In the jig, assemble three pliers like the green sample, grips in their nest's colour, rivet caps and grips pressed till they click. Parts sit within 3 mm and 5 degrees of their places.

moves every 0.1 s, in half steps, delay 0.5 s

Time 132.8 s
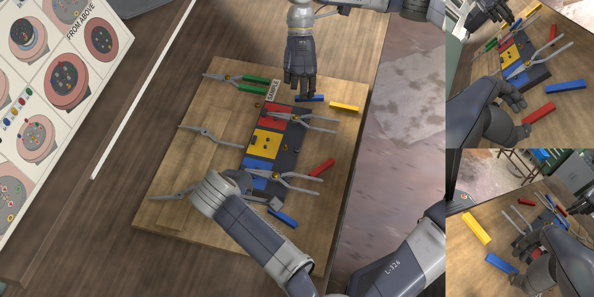C550 R537757510500600500498500400023t514528624i524566625m506566626r490540566l479539560e608721544 L495757423500600500477500403023t515472624i524434625m506434625r490460566l479461559e531708336

R502502499
R503512501502500499500
R504522500
R504524498
R502520499
R502514499
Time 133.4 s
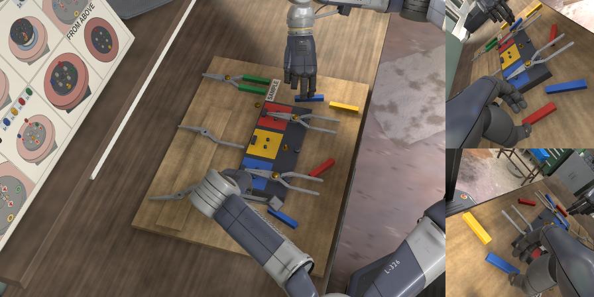C550 R537757510500600500498500400023t514528624i524566625m506566626r490540566l479539560e608721544 L495757423500600500477500403023t515472624i524434625m506434625r490460566l479461559e531708336

R502508499
hold
hold
hold
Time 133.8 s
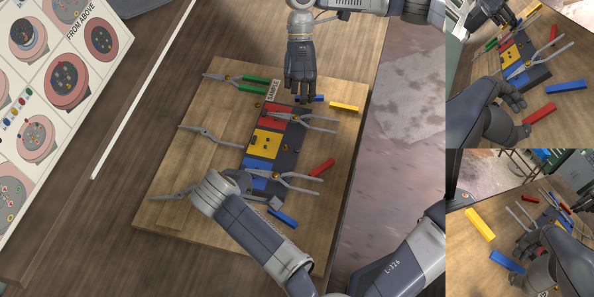C550 R537761510500600500499500400023t514528624i524566625m506566626r490540566l479539560e608722543 L495757423500600500477500403023t515472624i524434625m506434625r490460566l479461559e531708336

Rt501505500i500495500m500494500
hold
Rt501505500i500494500m500494500
Rt500504500i500494500m500494499
Rt500504500i500494500m500494499
Rt500501500i499499500m500499500
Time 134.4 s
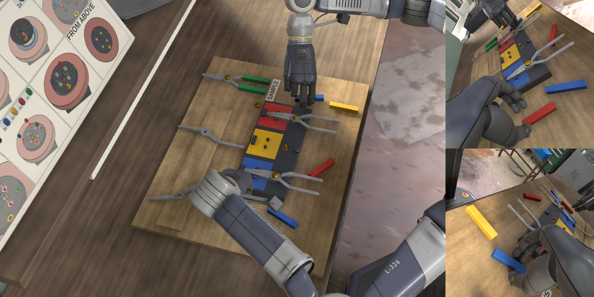C550 R537763510500600500498500400023t514528624i524566625m506566626r490540566l479539560e608724543 L495757423500600500477500403023t515472624i524434625m506434625r490460566l479461559e531708336

Rt501507498i499498499m500498499r500500499l500500499
Rt501513496i498496498m500496498r500500497l500500497
Rt501515495i499493497m500493496
Rr500500497
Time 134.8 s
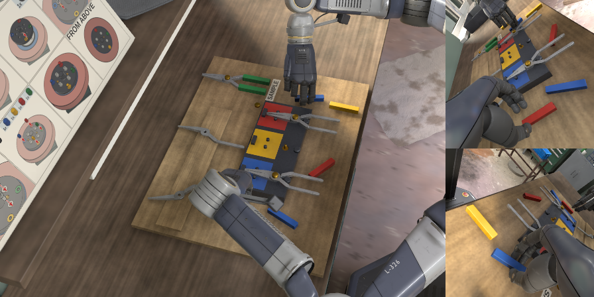C550 R537763510500600500498500400012t515533624i524560626m506559626r490540566l479539560e608724543 L495757423500600500477500403023t515472624i524434625m506434625r490460566l479461559e531708336

R502492499t501514495i499491497m499492496r500500497l501501498
R502482499m499492497l501501498
R501466497i498492498r500500497l501501498e495480507
R502450495r500500497l500500498e494474510
